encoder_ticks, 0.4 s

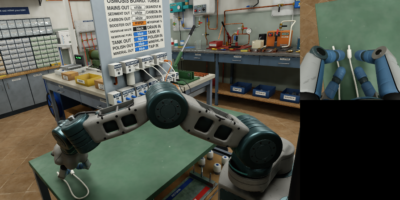R joints -87 38 52 62 46 36 161, 591 453 73, 62 -17 -76, -70 -55 -45, 35, tips 0 -27 158, 27 0 158, 0 27 158, -27 0 158. Torso joints 580. Base. Camera -109 712 538, 67 -66 -34, -72 -69 -8
1060,2479,2638,2748,2570,2457,3876,35,0,-27,158,27,0,158,0,27,158,-27,0,158,580,0,0,2048

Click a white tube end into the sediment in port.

1041,2554,2643,2821,2451,2346,3882,32,0,-26,157,25,0,158,0,25,157,-25,0,158,580,0,0,2048
